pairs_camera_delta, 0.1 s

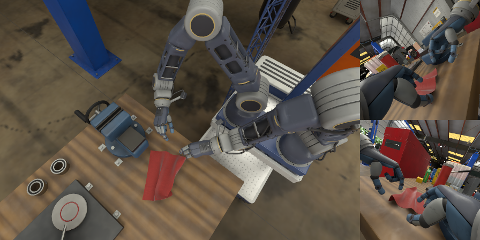R -45 59 776, 31 84 44, -40 54 -74, 22, tips 13 15 104, 13 64 105, 5 36 63, -9 34 56. L 28 122 750, -48 33 82, 85 -8 53, 23, tips 12 -15 104, 13 -64 105, 5 -36 62, -9 -34 56. Camera 1664, 3 -45 -89

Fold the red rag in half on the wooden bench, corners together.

R: position x=+0 y=+0 z=+0 grip=+1 thumb thumb_x=+0 thumb_y=+0 thumb_z=+0 index index_x=+0 index_y=+0 index_z=+0 middle middle_x=-1 middle_y=+0 middle_z=+0 ring ring_x=+0 ring_y=-1 ring_z=+0 | L: position x=-14 y=+3 z=+17 rotation rx=-4.7 ry=+0.8 rz=-3.4 grip=-1 thumb thumb_x=+0 thumb_y=+0 thumb_z=+0 index index_x=+0 index_y=+0 index_z=+0 middle middle_x=+0 middle_y=+0 middle_z=+0 ring ring_x=+0 ring_y=+0 ring_z=+0
